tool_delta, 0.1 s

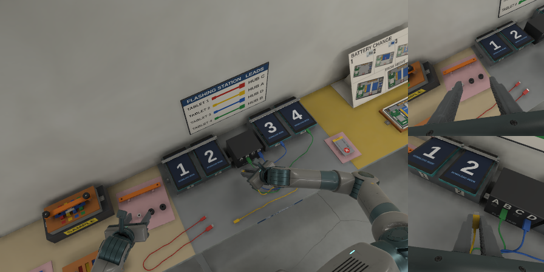R 47 1276 600, -46 77 45, 71 1 70, 15. L -360 1067 346, -3 78 63, 100 0 5, 60. Base. Camera 2179, -10 84 53, 99 11 0

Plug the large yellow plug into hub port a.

R504524516483500519485 L500500500 B500500500
